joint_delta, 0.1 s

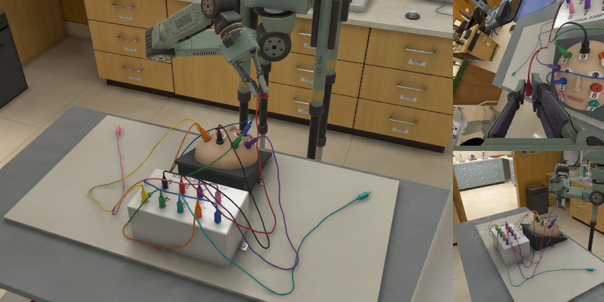R joints 70 86 -47 132 -73 75 58, 616 83 241, 45 62 -64, 31 -78 -54, 11. Torso joints 618. Base. Camera 1649 409 896, -73 -30 -62, -37 93 -2

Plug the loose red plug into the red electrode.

R567381541540477475337489 B500500500
